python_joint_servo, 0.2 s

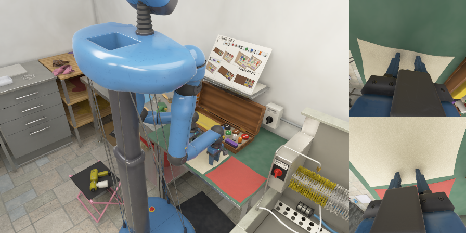R joints -3 -16 108 0 -92 -87, 334 -201 873, 0 0 -100, 100 0 0, 41. L joints -40 -3 96 0 -93 130, 338 -3 873, 0 0 -100, 100 0 0, 41. Torso joints 817. Base. Camera -586 -886 1949, 55 62 -56, 75 -66 0
right.servo_j([-0.058, -0.277, 1.885, -0.002, -1.608, -1.511])
right.gripper.move(0.041)
left.servo_j([-0.702, -0.049, 1.673, -0.001, -1.624, 2.275])
left.gripper.move(0.041)
torso.move(0.817)
base.move(0.000, 0.000, 0.000)

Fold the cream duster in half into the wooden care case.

right.servo_j([-0.055, -0.278, 1.879, -0.002, -1.602, -1.514])
right.gripper.move(0.032)
left.servo_j([-0.701, -0.047, 1.667, -0.001, -1.620, 2.273])
left.gripper.move(0.031)
